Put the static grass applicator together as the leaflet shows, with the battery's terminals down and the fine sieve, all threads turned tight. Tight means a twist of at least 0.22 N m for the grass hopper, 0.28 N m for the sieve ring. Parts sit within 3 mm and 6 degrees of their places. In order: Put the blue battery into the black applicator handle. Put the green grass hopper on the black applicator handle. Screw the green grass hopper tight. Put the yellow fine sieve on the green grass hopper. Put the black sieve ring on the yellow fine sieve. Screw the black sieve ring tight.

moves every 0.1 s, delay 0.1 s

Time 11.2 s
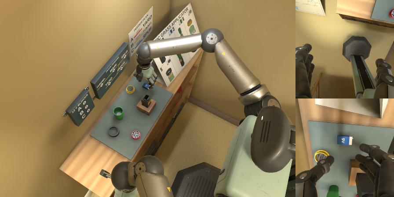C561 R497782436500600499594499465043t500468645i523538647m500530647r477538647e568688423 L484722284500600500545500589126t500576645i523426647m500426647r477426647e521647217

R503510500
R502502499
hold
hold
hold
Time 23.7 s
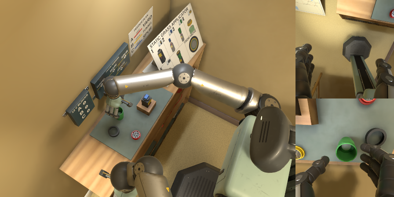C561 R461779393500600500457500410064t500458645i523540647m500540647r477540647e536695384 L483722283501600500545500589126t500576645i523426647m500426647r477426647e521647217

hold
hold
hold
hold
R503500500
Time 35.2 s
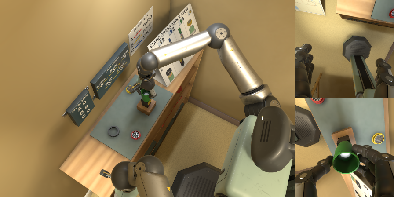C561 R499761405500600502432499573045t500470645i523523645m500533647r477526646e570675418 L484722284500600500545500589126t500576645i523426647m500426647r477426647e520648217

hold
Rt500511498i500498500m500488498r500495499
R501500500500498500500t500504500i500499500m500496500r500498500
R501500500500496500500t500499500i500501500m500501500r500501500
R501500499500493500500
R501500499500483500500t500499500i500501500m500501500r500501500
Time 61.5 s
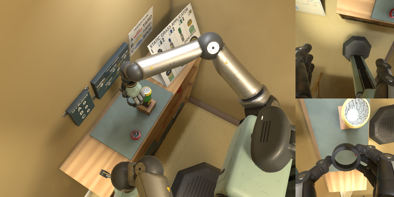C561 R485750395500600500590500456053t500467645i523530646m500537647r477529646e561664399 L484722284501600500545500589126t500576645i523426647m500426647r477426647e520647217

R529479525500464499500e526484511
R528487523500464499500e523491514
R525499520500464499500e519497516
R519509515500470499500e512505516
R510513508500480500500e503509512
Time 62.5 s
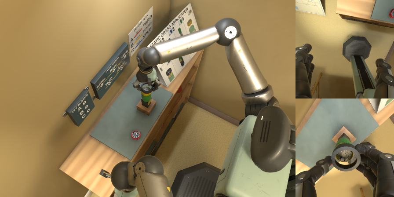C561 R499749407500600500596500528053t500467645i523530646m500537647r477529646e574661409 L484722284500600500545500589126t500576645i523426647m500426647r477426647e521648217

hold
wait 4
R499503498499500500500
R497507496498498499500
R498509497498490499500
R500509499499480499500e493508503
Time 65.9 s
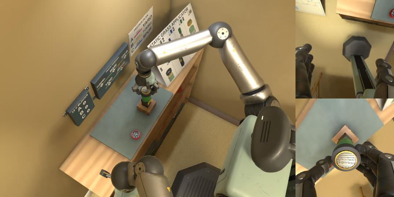C561 R498757406501600498598499519053t500467645i523529646m500537647r477529646e570671415 L484722284501600500545500589126t500576645i523426647m500426647r477426647e520647217

R501500501500552500500e500502502
R501501501500553501500
R502500501500553501500e502501502
R502500501500553500500e501501501
R502501501500552500500e500502502
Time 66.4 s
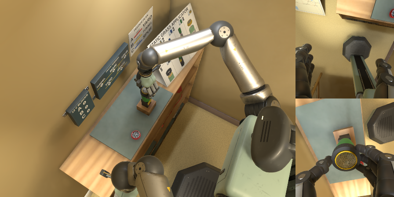C561 R498757407499600498561499421053t500467645i523529646m500537647r477529646e572672417 L484722284500600500545500589126t500576645i523426647m500426647r477426647e520648217

R502501501500552501500e501500501
R503500500501553501500e501500500
R503500500500552500500r500493498e499499499
R502501500500553500500
R502500499500553500500e498499498
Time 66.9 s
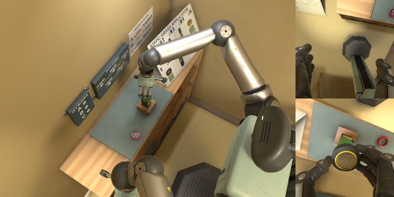C561 R499757407498600500467499405053t500467645i523529646m500537647r477529646e573672418 L484722284500600500545500589126t500576645i523426647m500426647r477426647e520647217

R503500499500553501500
R503500499501552501500e498497496
R502500499500552500500e496497495
R502500498500552500500e496497494
R502500498500553501500
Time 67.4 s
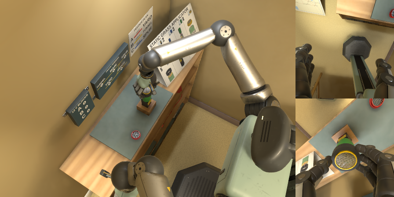C561 R499757406499600502403499476053t500466645i523529646m500537647r477529646e573670416 L484722284500600500545500589126t500576645i523426647m500426647r477426647e520647217

R501500498500553501500e495500496
R501500499500553500500e494498494
R501500498501552500500
R500500498501549501500
R500500499500530501500
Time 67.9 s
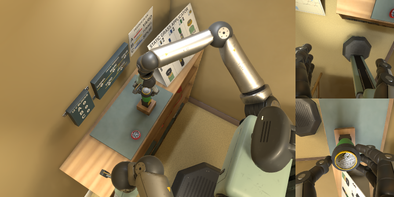C561 R499757405501600503426499567053t500466645i523529646m500537647r477529646e570672416 L484722284500600500545500589126t500576645i523426647m500426647r477426647e521648217

R501500500500511500500
hold
hold
R501500500500499500500t500513498i500494499m500487499r500495499
R501500500500498500500t500505500i500498500m500496500r500498500
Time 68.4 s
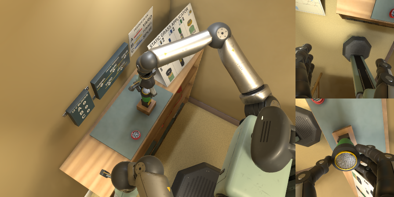C561 R499757405502600502433499574053t500466645i523529646m500537647r477529646e570673416 L484722284500600500545500589126t500576645i523426647m500426647r477426647e521648217

R501500500500497500500t500499500i500501500m500501500r500501500e499498498
R502500500500493500500e500497498
R502500500500483500500t500499500i500501500m500501500r500501500
R501500500500472500500i500501500r500501500
R502500500499461500500t500497500i500503500m500503500r500503500e503493497
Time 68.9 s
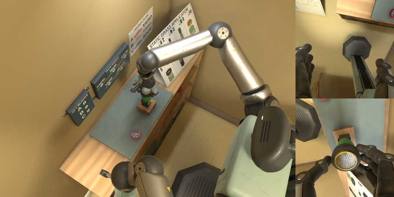C561 R499757406501600502416500554057t500464645i523531646m500539647r477531646e571671415 L484722284501600500545500589126t500576645i523426647m500426647r477426647e520647217

R502499501499453500500t500493500i500509500m500507500r500510500
R502499501500450500500r500510500
R501499501500450500500t500495500m500503500e502492494
R500499501499450500500t500498500m500499500r500503501
R501499501499450499500m500497500e499499499
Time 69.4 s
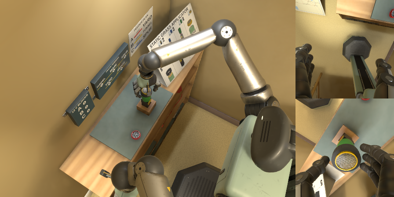C561 R499757406499600501406499465069t500458645i523540646m500545647r477541646e573667413 L484722284500600500545500589126t500576645i523426647m500426647r477426647e521648217

R500499501500449499500m500497500
R500499502500450500500i500500501m500497500r500499500e498503501
R500499501500450500500
R500500500500450499500e497503500
R500499500500449499500
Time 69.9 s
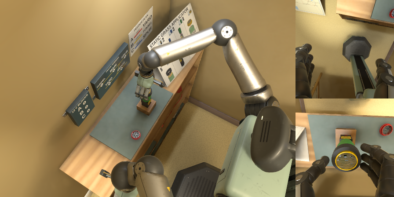C561 R499757407499600500476500403065t500458645i523540647m500541647r477540647e573667414 L484722284500600500545500589126t500576645i523426647m500426647r477426647e521647217

R500499500500450499500e496501498
R500498499500450500500
R500499499500449500500e496502499
R500499499500449500500
R500500499500450499500e495502497
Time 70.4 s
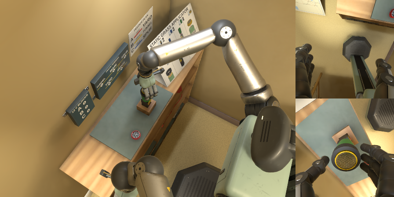C561 R498757407499600499566500424065t500458645i523540647m500541647r477540647e572666413 L484722284500600500545500589126t500576645i523426647m500426647r477426647e520647217

R501499499500450499500
R501499499500449500500e497502499
R501499499500449500500
R501500499500453500500e497502499
R501499499500471500500
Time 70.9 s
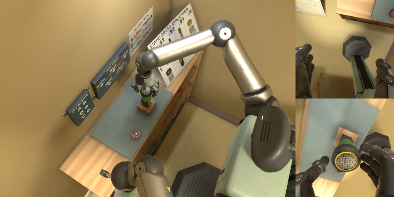C561 R498757406500600499600500508065t500458645i523540647m500541647r477540647e571666412 L484722284500600500545500589126t500576645i523426647m500426647r477426647e521648217

hold
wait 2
Rt500503500i500497500m500497500r500497500
Rt500507500i500493500m500493500r500493500
Rt500510500i500490500m500490500r500490500
R501499500500502500500t500505500i500495500m500500499r500495500
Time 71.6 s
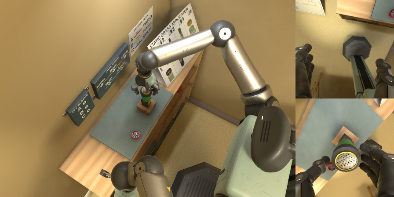C561 R498757406501600499599500517062t500460645i523538647m500539647r477538647e571667412 L484722284500600500545500589126t500576645i523426647m500426647r477426647e521648217

R501499500500504500500t500501500i500495500r500495500
R501499499501508501500t500506499i500498499m500495499r500498499
R501499500501520501500t500514497i500495498m500490499r500495498
R501500500500532500500t500519495i500492498m500487499r500492498
R501500501500541500500
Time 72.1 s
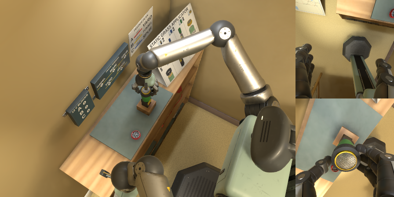C561 R498757406500600500600500501054t500466645i523530646m500538646r477531646e571667413 L484722284500600500545500589126t500576645i523426647m500426647r477426647e521648217

R501499501500547501500t500518495i500491498m500485498r500491498
R502499500500550501500e499504503
R502499500500551501500
R502499500500550501500r500491499e499501500
R502499501500550500500e499499498
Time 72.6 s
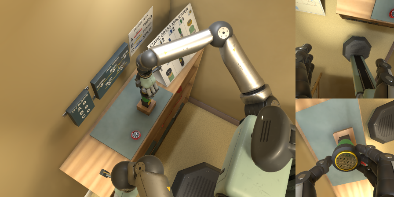C561 R498757406500600500564500424053t500467644i523530646m500538647r477530646e571671416 L484722284500600500545500589126t500576645i523426647m500426647r477426647e520647217

R502499500501550500500
R502499500501551501500e499501500
R503499500500551501500e500498499
R503499500500551500500e499498498
R502499499500550500500
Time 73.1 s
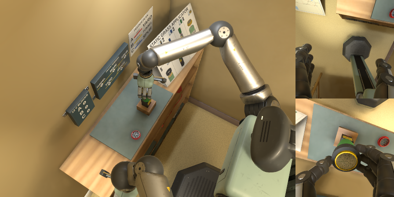C561 R499757407500600500465499406053t500467644i523530646m500538647r477530646e572671416 L484722284500600500545500589126t500576645i523426647m500426647r477426647e520647217

R502499499501550501500e499499498
R502500499501551500500
R502499498500550500500e497500498
R502499499500550500500e498499498
R502500499501550500500e498501499
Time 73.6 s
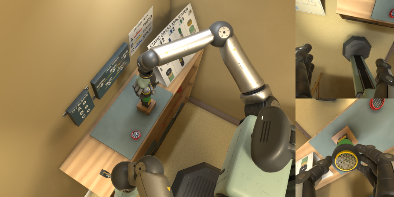C561 R499758406500600500406500465053t500467644i523529646m500538647r477530646e572671416 L484722284500600500545500589126t500576645i523426647m500426647r477426647e521647217

R501499498500550501500e498500498
R501499498500551501500
R501499499500550500500e495507502
R501499499500546500500
R501499499500529500500
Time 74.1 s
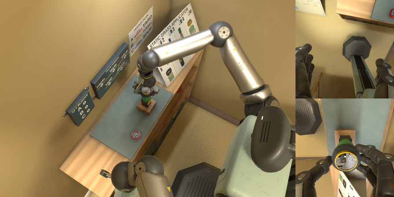C561 R499758406500600500422500563053t500467644i523529646m500538647r477530646e571673417 L484722284500600500545500589126t500576645i523426647m500426647r477426647e520647217

R501499499500510500500
hold
hold
Rt500513497i500494499m500489498r500494498
R501499500500499500500t500505500i500498500m500496500r500498500
R501499500500497500500t500499500i500501500m500501500r500501500
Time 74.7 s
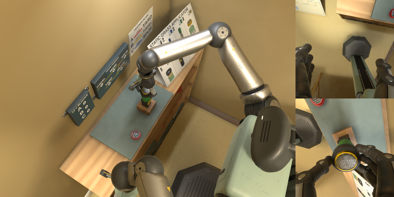C561 R499758406500600500434500575053t500467644i523530646m500538647r477530646e571674417 L484722284500600500545500589126t500576645i523426647m500426647r477426647e520647217

R501499500500493500500
R502500500500483500500i500501500m500501500r500501500
R502500500500472500500t500500499i500501500m500501500r500501500e500494496
R502499500500461500500t500498500i500503500m500503500r500503500
R501499501500453500500t500493500i500508500m500507500r500510500
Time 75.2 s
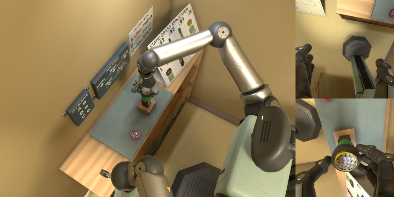C561 R499758406500600501413500549058t500464644i523531646m500540647r477532647e572671416 L484722284500600500545500589126t500576645i523426647m500426647r477426647e520647217

R501499501499451499500t500492500i500508500m500506500r500510500e500492493
R501499501499449499500t500495500m500503500r500507500
R501499501500449500500m500499500r500502500e500490492
R502499501500449500500m500498500e500494495
R501499501500450500500m500497500
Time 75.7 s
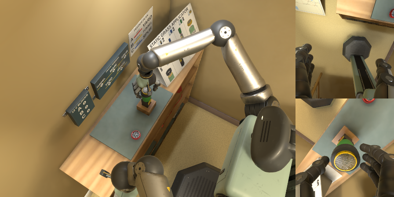C561 R499758406500600500409500458068t500458645i523539646m500544647r477540647e572667413 L484722284500600500545500589126t500576645i523426647m500426647r477426647e520647217

R500499501500449500500m500497500e497502499
R500499501500449500500i500501501m500497500
R500500501500450500500e497503500
R500499500500450499500
R501499500500449499500e496502499
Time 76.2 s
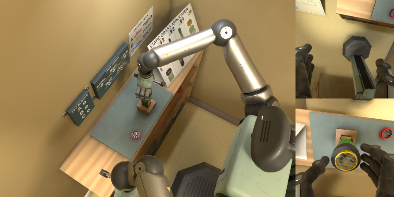C561 R498758407499600500473500404065t500458645i523540647m500541647r477540647e572667413 L484722284501600500545500589126t500576645i523426647m500426647r477426647e520648217

R500499499500450500500
R500500499500450500500e497503500
R501499499500449500500
R501499499500449500500e497502499
R501499499500449499500
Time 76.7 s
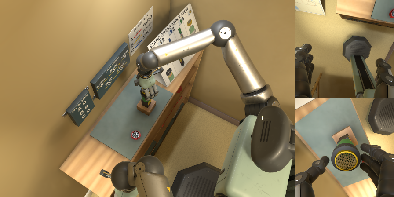C561 R498758407500600500563500423065t500458645i523540647m500541647r477540647e572667413 L484722284501600500545500589126t500576645i523426647m500426647r477426647e520648217

R501500499500449499500e496502499
R500499499500449500500
R501499499500454500500e498501499
R501499499500471500500
hold
